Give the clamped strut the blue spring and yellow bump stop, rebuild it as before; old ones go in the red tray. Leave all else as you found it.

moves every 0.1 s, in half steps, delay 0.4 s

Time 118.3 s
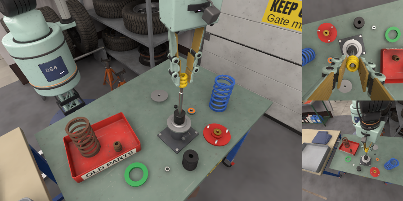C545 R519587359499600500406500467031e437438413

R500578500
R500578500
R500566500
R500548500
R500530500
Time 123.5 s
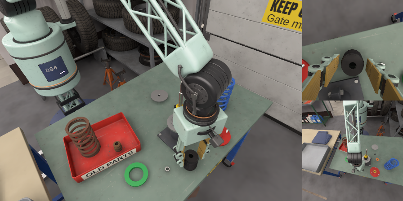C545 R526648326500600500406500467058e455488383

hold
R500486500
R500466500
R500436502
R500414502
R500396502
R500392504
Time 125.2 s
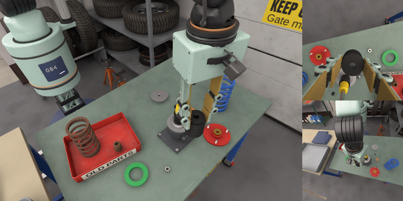C545 R525591331501600499406501467052e440452398

R483442583
R482460585
R484484571
R488506551
R493520527
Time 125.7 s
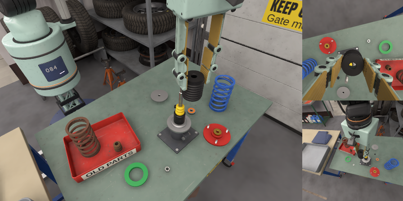C545 R522566346501600499406501467052e431434412

R499520508
R502512500
hold
hold
hold
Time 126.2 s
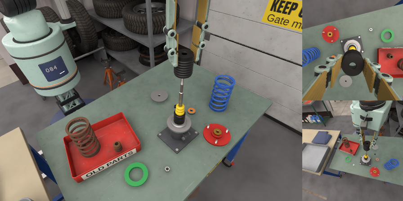C545 R518565360500600499406500467052e429429418

R500512500
R500524502
R502548500
R500566500
R500574500
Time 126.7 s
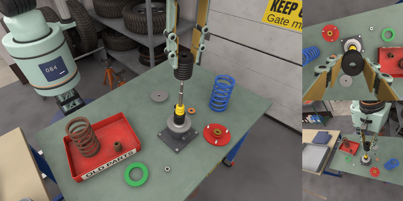C545 R519566360500600500406500467052e430430417

R500568500
R500566500
R500568500
R500572500
R500576500
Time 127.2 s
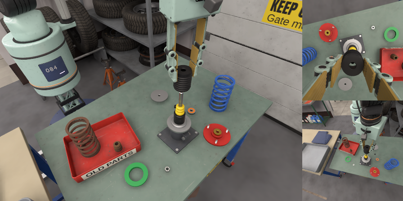C545 R519582360499600501406500467052e435436414

R500576500
R500572500
R500562500
R500548500
R500532502
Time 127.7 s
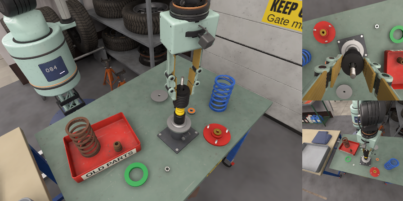C545 R519602360499600501406500467052e442445410

R500520500
R500508500
R500502500
hold
hold
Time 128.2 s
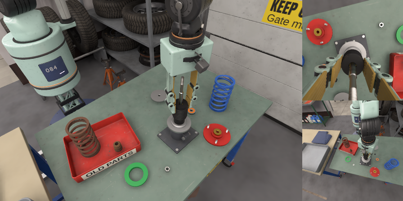C545 R519616360500600500406500467052e446451407

R500502500500500500519
hold
hold
hold
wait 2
R500492500
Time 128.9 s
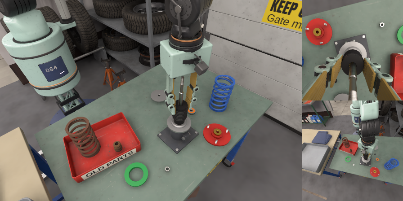C545 R519616360500600500406500467062e446451407

R500478500
R500454502
R500428504
R494424519500500500531
R485438541
R483466562
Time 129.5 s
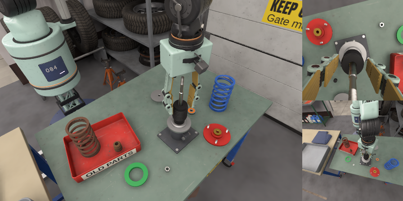C545 R519613360500600500406500467071e444448408

R487492575
R513510578
R548518574
R577518563
R591518551
